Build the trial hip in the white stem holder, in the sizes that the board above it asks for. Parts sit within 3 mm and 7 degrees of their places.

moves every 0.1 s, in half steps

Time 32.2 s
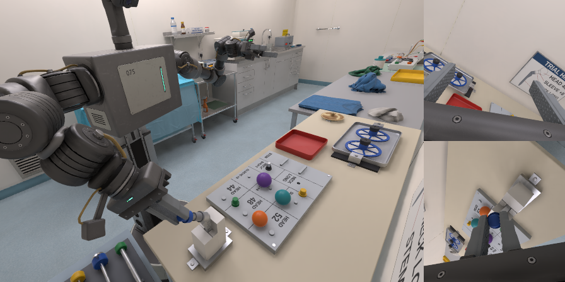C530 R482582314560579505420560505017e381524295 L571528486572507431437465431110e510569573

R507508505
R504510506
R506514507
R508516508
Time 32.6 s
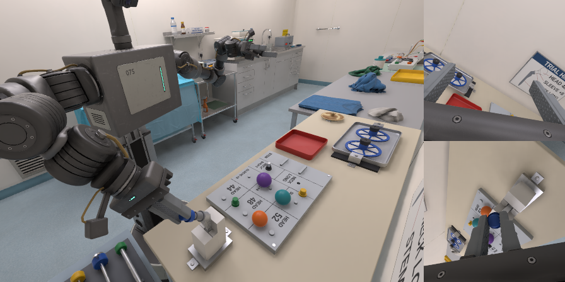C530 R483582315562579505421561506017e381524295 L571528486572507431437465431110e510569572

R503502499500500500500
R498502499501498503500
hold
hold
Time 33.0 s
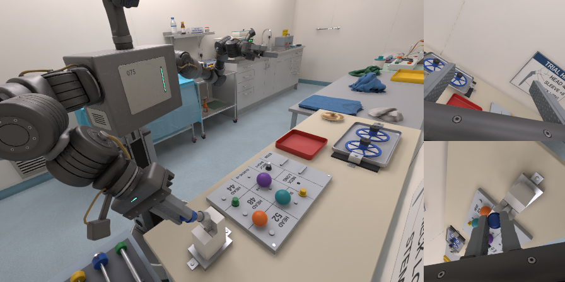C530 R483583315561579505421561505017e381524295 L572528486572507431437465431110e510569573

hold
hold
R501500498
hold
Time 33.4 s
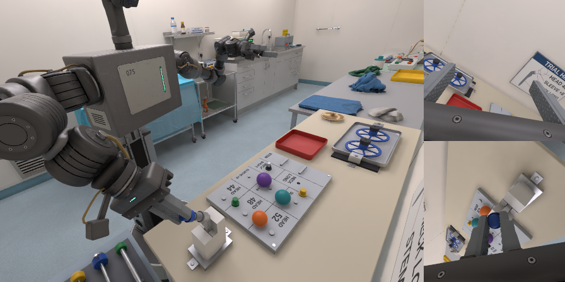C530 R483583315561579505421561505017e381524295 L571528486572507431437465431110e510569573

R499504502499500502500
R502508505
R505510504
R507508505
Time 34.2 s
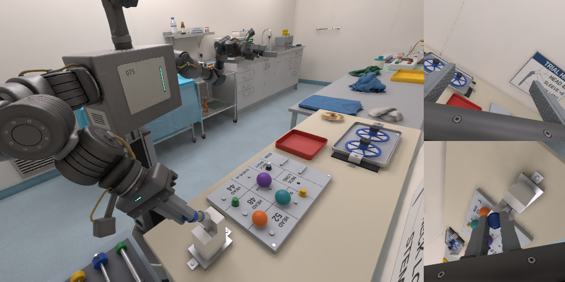C530 R484584316560580504420560506017e384524294 L571528486572507431437465431110e510569572

hold
R503502499500500500500
hold
hold
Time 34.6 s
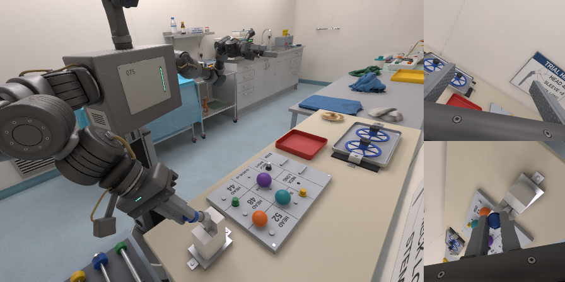C530 R484584316560580504420560506017e384525294 L571528486572507431437465431110e510569573

hold
hold
R500500500
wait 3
R500500500500500500516
hold
hold
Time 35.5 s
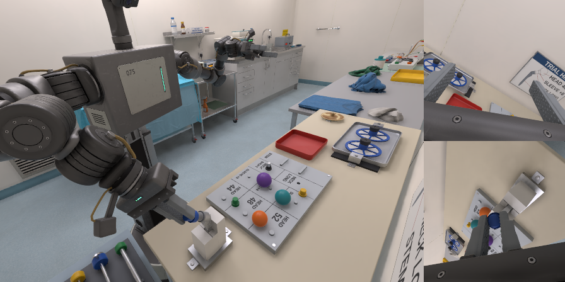C530 R484584316560580504420560506023e384524294 L571528486572507431437465431110e510569573

hold
hold
hold
R493490501502500501500
R488480503501498503500
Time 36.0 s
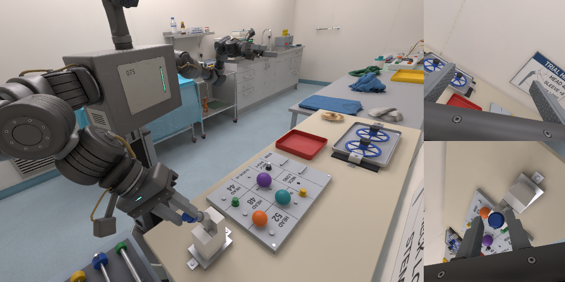C530 R484584316560580504420560506033e384524294 L571528486572507431437465431110e510569573

R493462512495492502500
R507454523488484503513
R535470535481478505500
R560498543478474506524
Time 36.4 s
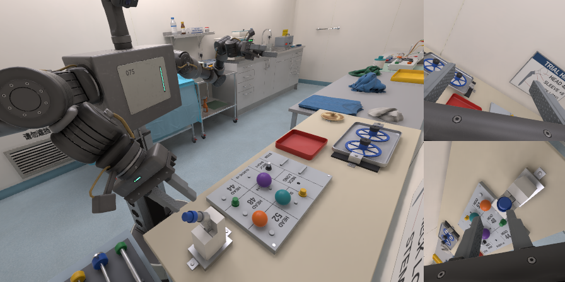C530 R485576320558581504419558494043e389519295 L571528486572507431437465431110e510569573

R573516547477472507500
R573518547477472507500e614476515
R571518546475472507500e611478520
R571520546473472506500e611484526
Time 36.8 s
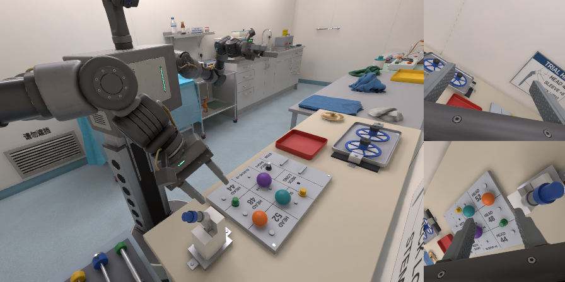C530 R500580330553585501420551468057e412515297 L572528486572507431437465431110e510569573

R571524546475472507500e609488535
R571526546476472505500
R570528544476472505500
R569530543476470505500
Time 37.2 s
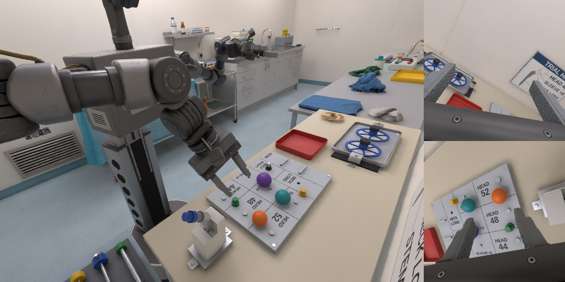C530 R515585339550587496427539444057e434514305 L572528486572507431437465431110e510569573

R566532544475470507500
R566534544475472507506
R569534543476472505500
R569538543476472505510
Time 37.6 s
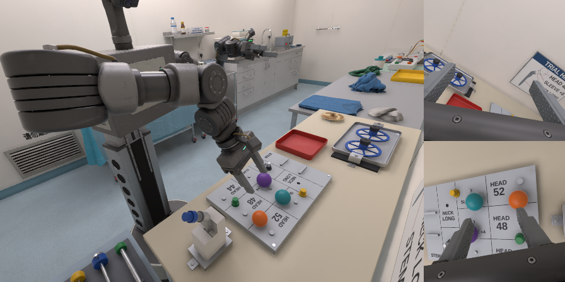C530 R529592348546588491439525425063e452515316 L571528486572507431437465431110e510568573

R567538542476472505500e576506570
R565538541476472505500e571508572
R561542535478474506500
R552550527481476505500
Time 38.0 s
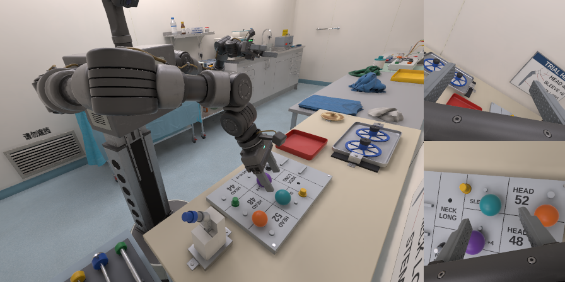C530 R543601356545588486455508411070e467518331 L571528486572507431437465431110e510569573

R535548511486482503500
R515540500490490502500
R504522495496496500500
hold
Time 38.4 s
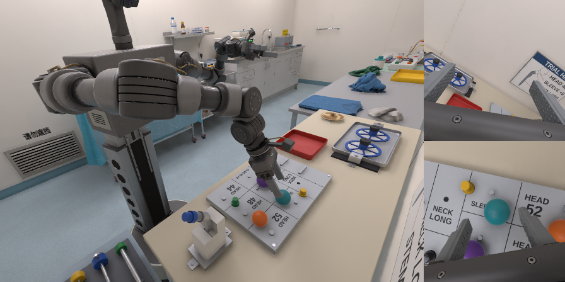C530 R548609358544588483463500407070e472523336 L571528486572507431437465431110e510569573

hold
hold
R503510497
R507522494
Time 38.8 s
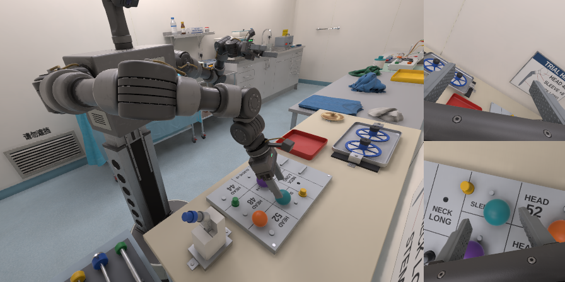C530 R548609357545588483463500407070e472524336 L571528486572507431437465431110e510569573

R509536493498500499500
R511540494
R511538496
R508528497
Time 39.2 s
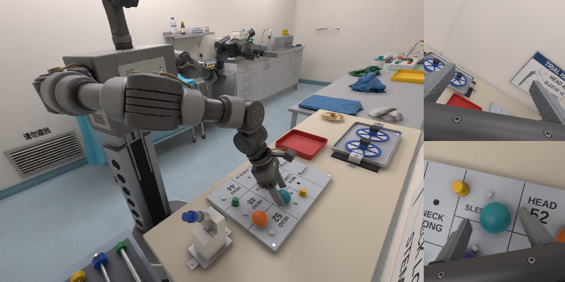C530 R550617356545588482463500407070e473529338 L571528486572507431437465431110e510569573

R503516497
hold
hold
R500500500501500498460
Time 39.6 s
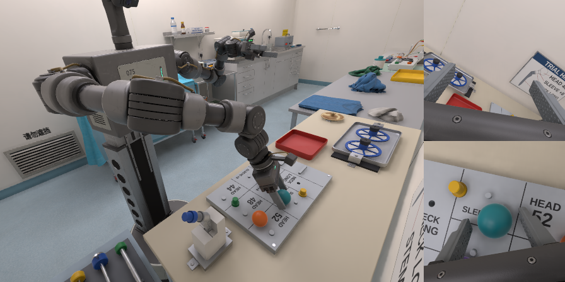C530 R551619356545588482463500407070e474531338 L571528486572507431437465431110e510569573

R500500500501500498460
R498500499500500500460
R498500499500500500460
R500500500500500500460
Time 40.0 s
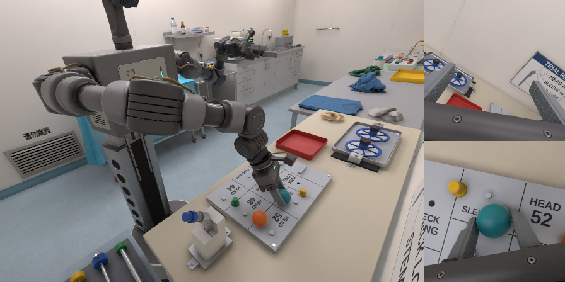C530 R551619356545587482463500407047e473531338 L571528486572507431437465431110e510569573

R500500500500500500490
R500500500500500500490
R500500500500500500490
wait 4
R498484499
R494466498502502501500
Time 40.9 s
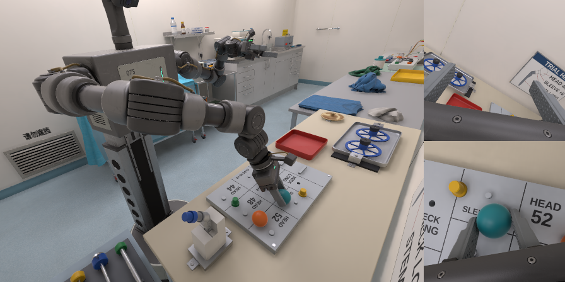C530 R551618356545587482463500407046e473531338 L571528486572507431437465431110e510569573

R481446488507508499500
R462436477512514497500
R445434465518520493500
R431440457522526494500e431464424
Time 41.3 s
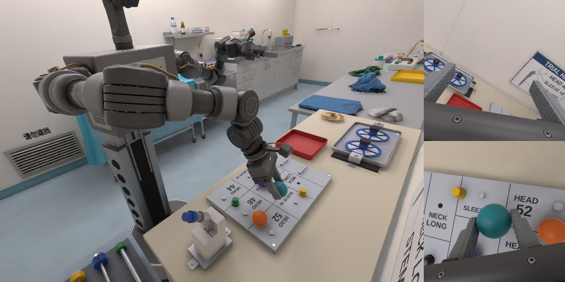C530 R544606352546587485455508411046e466523328 L572528486572507431437465431110e510569572

R426444455525528493500e425466426
R426444455525530493500
R427444457525530493500
R428444455525528493500
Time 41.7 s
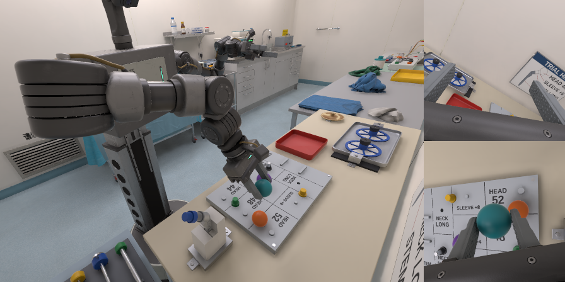C530 R529595343548587490439525425046e450517314 L571528486572507431437465431110e510569572

R426444455525528493500
R426442455525530493500
R428442455523530493500
R428444455523528493500e397482462
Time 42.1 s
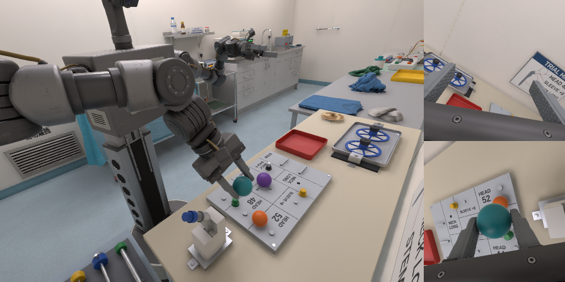C530 R514583334552585494427540445046e430514303 L571528486572507431437465431110e510569572

R426450455525528493500e393488466
R425454452525528493500e390494472
R421462450525530493500
R419472450525530493500
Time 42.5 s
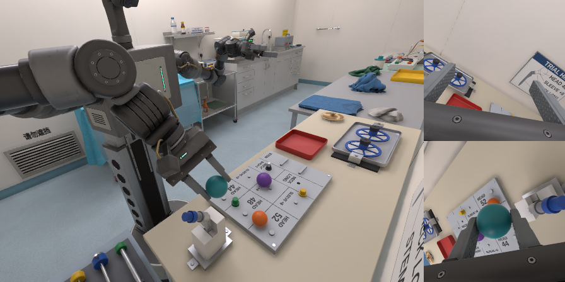C530 R499573324555583498421552468046e407512297 L571528486572507431437465431110e510569572

R418480447525528493500
R420490448523528493500
R433514458522526494500
R452536470519524495500
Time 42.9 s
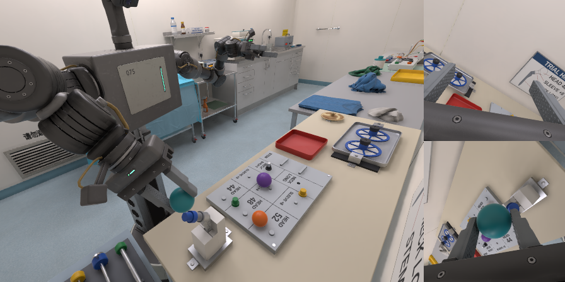C530 R483572314560580500420559494046e384519295 L571528486572507431437465431110e510569572

R476546485515518496500
R493540495510512498500
R500522500
R500508500
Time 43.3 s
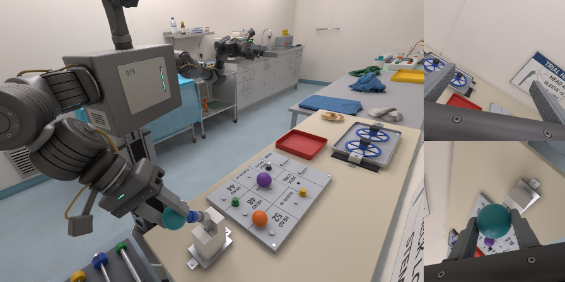C530 R480579312561579501421561506046e378524295 L571528486572507431437465431110e510569572

hold
hold
hold
R504502502501500498500
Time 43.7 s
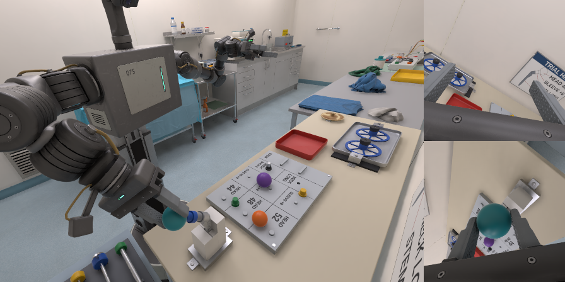C530 R480580312561579501421561506046e378524295 L571528486572507431437465431110e510569572

R507504505502500496500
R506506507
R506508507501500498500
R506508507
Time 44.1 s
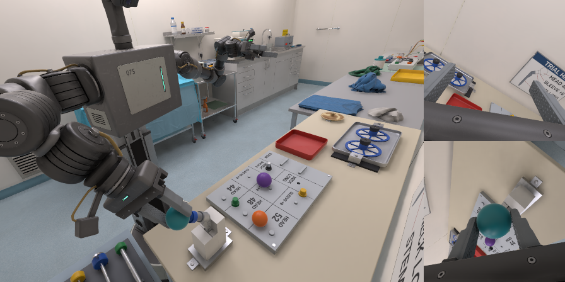C530 R481581313562578501422562507046e379525295 L571528486572507431437465431110e510569572

R506508507
R506508507
R506508507
R506508507
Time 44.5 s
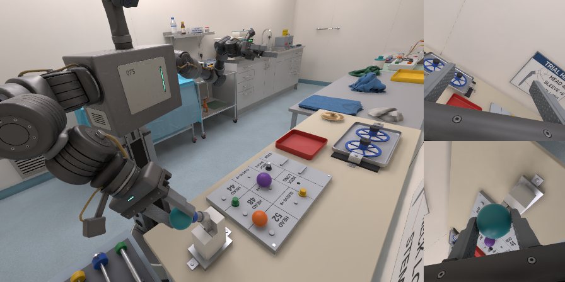C530 R482583315562578501422562507046e380525295 L571528486572507431437465431110e510569572

R506508507
R507508505
R507506505
hold
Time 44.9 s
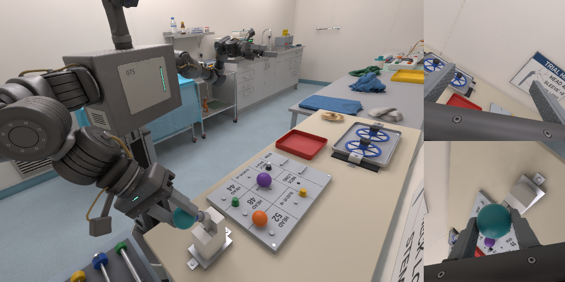C530 R483584316563578501422562507046e382526294 L571528486572507431437465431110e510569572

R501504503
hold
hold
R500500500500500500500
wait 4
R500500500
hold
hold
R500500500500500500524
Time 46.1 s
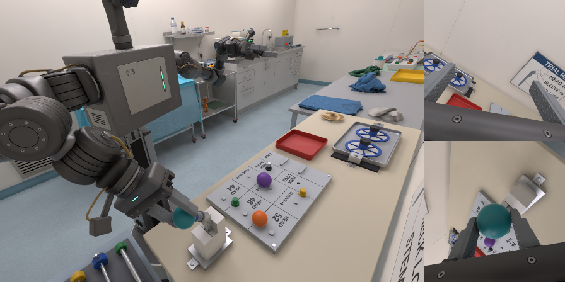C530 R483584316563578501422563507046e382526294 L571528486572507431437465431110e510569573

hold
hold
hold
hold
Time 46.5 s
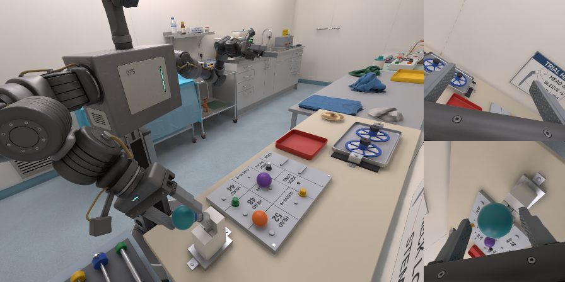C530 R483584316563578501422563507070e382526294 L571528486572507431437465431110e510569573

hold
R498498499
R493490501502500501500
R488478502
R478456501
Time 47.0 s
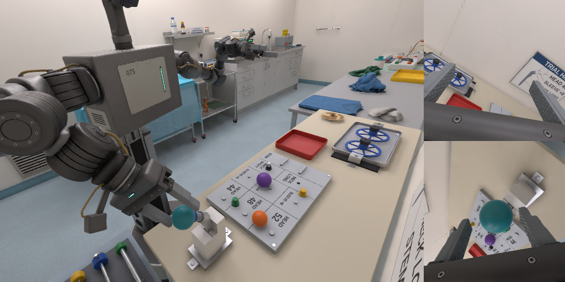C530 R482581316562578502422562507070e381525295 L571528486572507431437465431110e510569572

R470436500500500500503
R468418499
R470412498500500500516
R477412499
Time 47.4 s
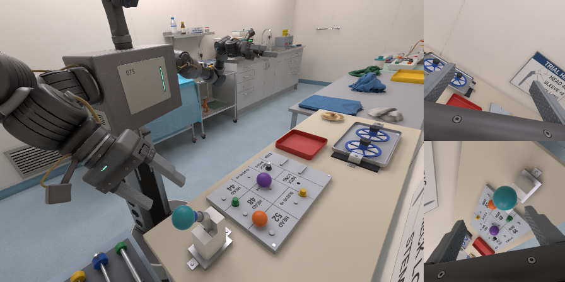C530 R475564316563578502422563507086e375520296 L571528486572507431437465431110e510569572

R481422498499500502504
R487442499
R494464499
R497482501
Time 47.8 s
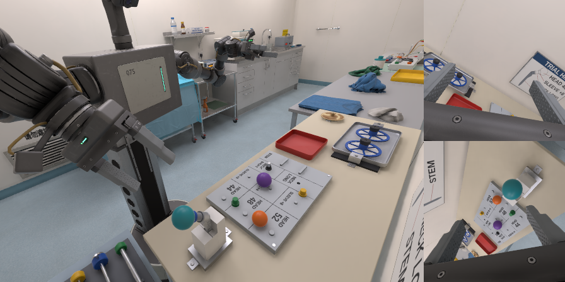C530 R473554315562578501422562507090e374516297 L571528486572507431437465431110e510569572

hold
R500500500
hold
hold
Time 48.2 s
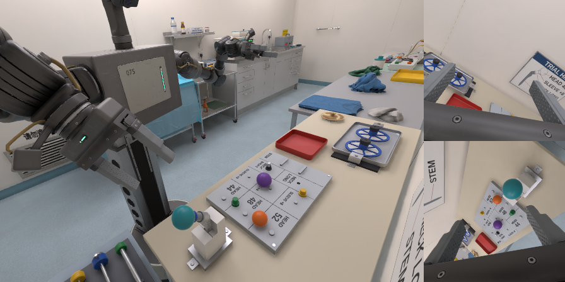C530 R473553315562578501422562507090e374516297 L571528486572507431437465431110e510569572

hold
hold
hold
hold
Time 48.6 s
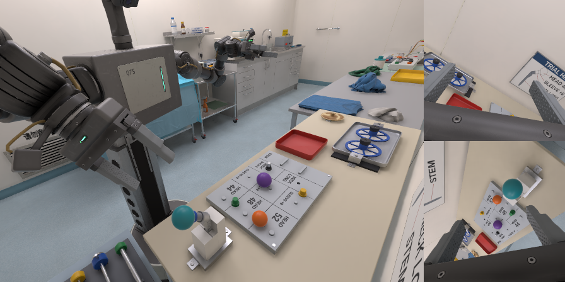C530 R473553315562578501422562507090e374516297 L571528486572507431437465431110e510569572

done
